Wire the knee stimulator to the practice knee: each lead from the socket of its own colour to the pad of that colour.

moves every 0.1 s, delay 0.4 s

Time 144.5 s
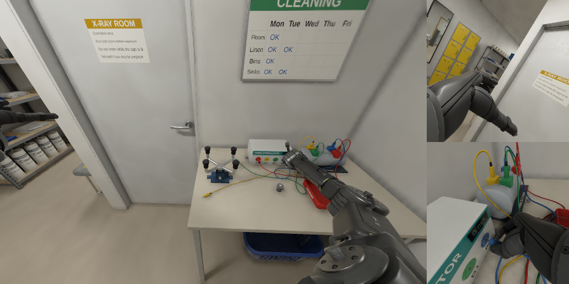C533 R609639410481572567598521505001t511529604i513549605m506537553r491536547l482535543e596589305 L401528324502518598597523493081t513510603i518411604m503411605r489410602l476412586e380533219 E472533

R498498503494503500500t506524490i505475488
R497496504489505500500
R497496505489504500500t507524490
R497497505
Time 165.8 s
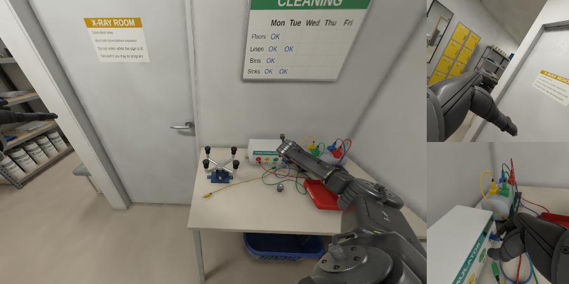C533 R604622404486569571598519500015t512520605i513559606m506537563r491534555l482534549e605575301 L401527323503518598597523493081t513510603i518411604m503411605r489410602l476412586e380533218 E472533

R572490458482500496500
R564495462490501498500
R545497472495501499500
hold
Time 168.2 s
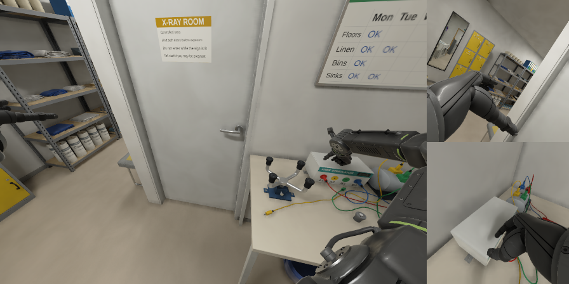C533 R642610382490588547599513496015t512520605i513559606m506537563r491534555l482534549e611539292 L401528323503518598597522493081t513510603i518411604m503411605r489410602l476412586e382533217 E472533

hold
hold
hold
hold
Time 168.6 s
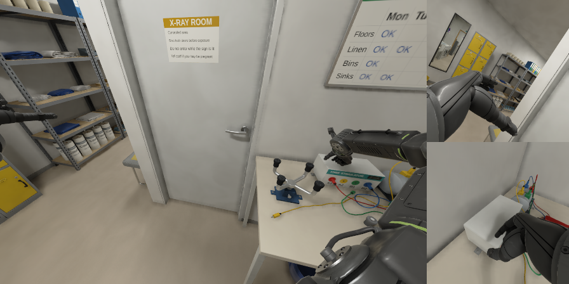C533 R641610382490587548599514496015t512520605i513559606m506537563r491534555l482534549e609539294 L401527323502518598597523493081t513510603i518411604m503411605r489410602l476412586e379533218 E472533

hold
hold
hold
hold
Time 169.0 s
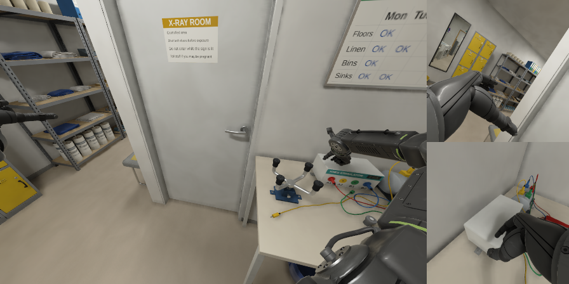C533 R641610382490588547599514496015t512520605i513559606m506537563r491534555l482534549e610539293 L400528323502518598597523493081t513510603i518411604m503411605r489410602l476412586e380533218 E472533

hold
hold
hold
R512501492502504501500
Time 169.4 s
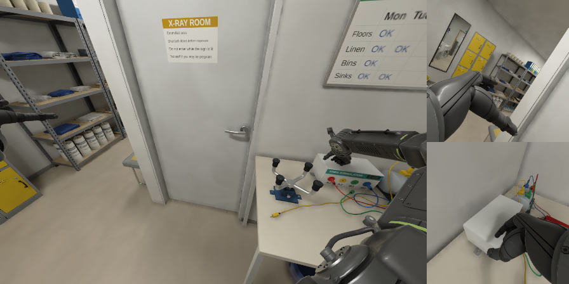C533 R641610382490587547599514496015t512520605i513559606m506537563r491534555l482534549e609539293 L401527323502518598597523493081t513510603i518411604m503411605r489410602l476412586e379533218 E472533

R524505486506508502500
R536511475515515503500
R540516468522519504500
R533516468522519504500
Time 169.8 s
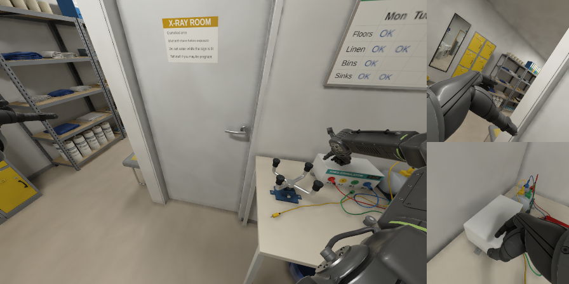C533 R641611382490587548599514496015t512520605i513559606m506537563r491534555l482534549e610539293 L401528323502518598597523493081t513510603i518411604m503411605r489410602l476412586e380533218 E472533

R524513473518515504500
R515511479513512503500e507505490
R512508482511511502500e512512481
R510508483509510501500e518524473
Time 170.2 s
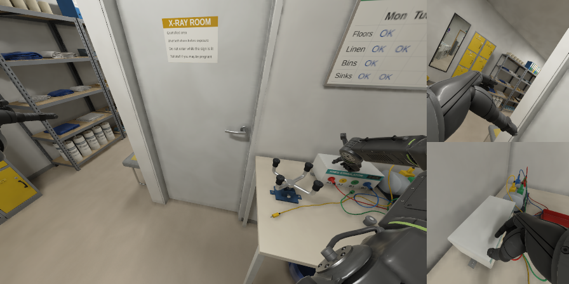C533 R653614375496577564597519482015t512520605i513559606m506537563r491534555l482534549e610537290 L401527323502518598597523493081t513510603i518411604m503411605r489410602l476412586e380533218 E472533

R510508484509510501500e521534466
R508511485508509501500e520542466
R510519479501515503500e513536479
R513529471491523505500e504528498
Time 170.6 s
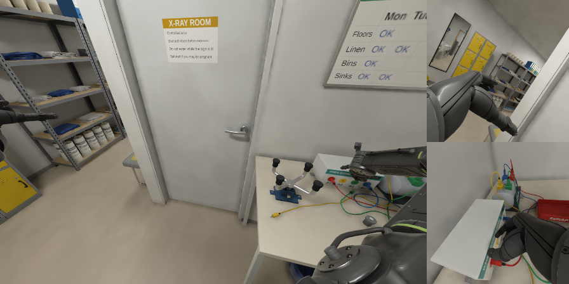C533 R658617369503568573593525473015t512520605i513559606m506537563r491534555l482534549e614539285 L400528323502518598597523493081t513510603i518411604m503411605r489410602l476412586e380533218 E472533

R516537467484528508500
R515540468481529509500
R512539477485523508500
R510535486491517506500
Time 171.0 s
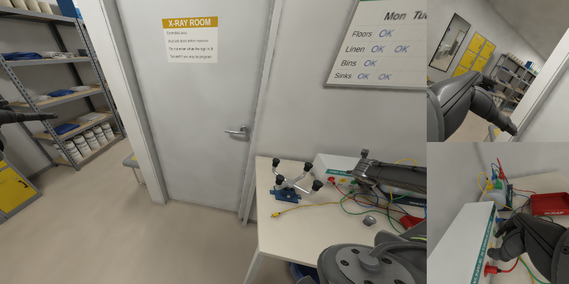C533 R662622364512565575588528461015t512520605i513559606m506537563r491534555l482534549e618550278 L400527324502518598597523493081t513510603i518411604m503411605r489410602l476412586e379533218 E472533

R506525493496510503500
R503514497
R501505498
hold
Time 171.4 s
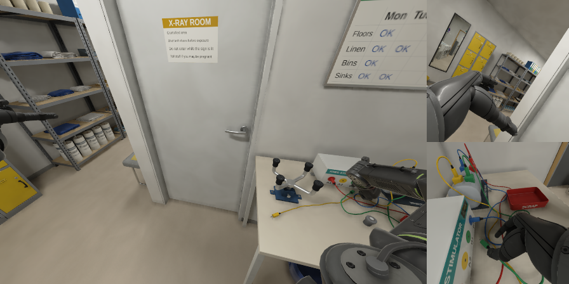C533 R667635355524578558572526436015t512520605i513559606m506537563r491534555l482534549e616556285 L400527324502518598597523493081t513510603i518411604m503411605r489410602l476412586e380533218 E472533

hold
hold
R502501505498500500500t501503500i500498500l501499501
R504503511497500501500t501505499i500496499
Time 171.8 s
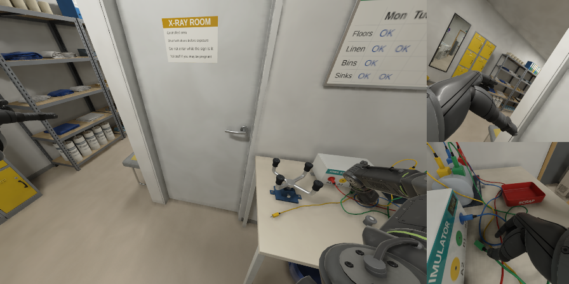C533 R668639354525579556569526432015t512520605i513559606m506537563r491534555l482534549e615558289 L400527323502518598597523493081t513510603i518411604m503411605r489410602l476412586e380533218 E472533

R506504517496500501500t501511497i501490497m500500498r500500499l501500499
R508505520496500501500t500501500i499500500m499500500r501500500l501500500
R508504519496500501500i499503501l500500501
R506504517497499501500t499495501m500500501r500500501l500500501
R505506511
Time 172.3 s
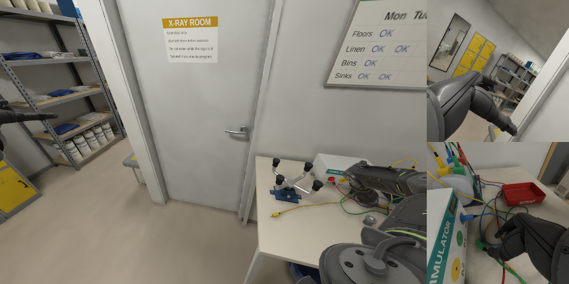C533 R668639356525580554569525432010t513524604i513556605m506537563r491534555l482533550e612560292 L400527324502518598597523493081t513510603i518411604m503411605r489410602l476412586e380533218 E472533

R504509506499499500500t500499500
R504511500
R503511498
R501509497
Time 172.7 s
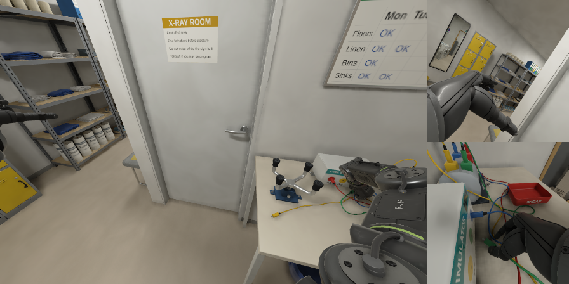C533 R671641362523583551568523431010t513524604i512556605m505537562r492534556l482533550e607567300 L400527323502518598597523493081t513510603i518411604m503411605r489410602l476412586e380533218 E472533

R500507497
R500505498
hold
Ri500500501
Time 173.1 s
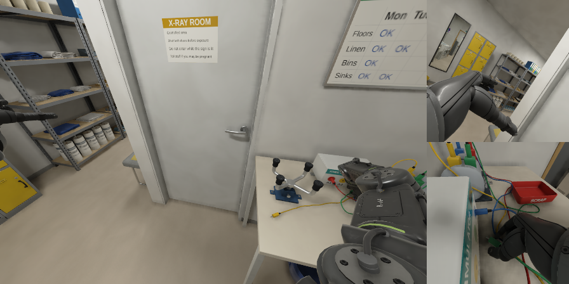C533 R672645363523583550569523431011t512523604i512556605m505537562r492534556l482533550e604571303 L400527323502518598597523493081t513510603i518411604m503411605r489410602l476412586e380533218 E472533

Ri500501500
Ri500501500
Rt500503500i500497500
R499500499t500505500i500496500
